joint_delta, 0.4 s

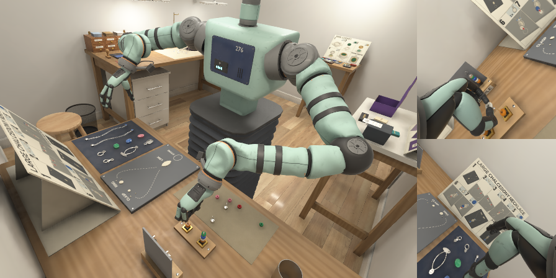R joints 43 66 -37 136 80 -107 103, 413 -217 219, 0 0 -100, 100 0 0, 81, tips 13 -10 103, 18 89 104, 3 90 105. L joints 42 60 -59 113 49 -76 91, 472 227 69, 0 0 -100, -100 0 0, 4, tips 14 -27 90, 16 -48 92, 6 -37 54. Torso joints 302. Base. Camera 727 472 582, -63 -52 -57, -69 72 10

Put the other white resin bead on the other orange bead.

Rt500500500 L487485494480472518495496t501497499i500504498m500500500
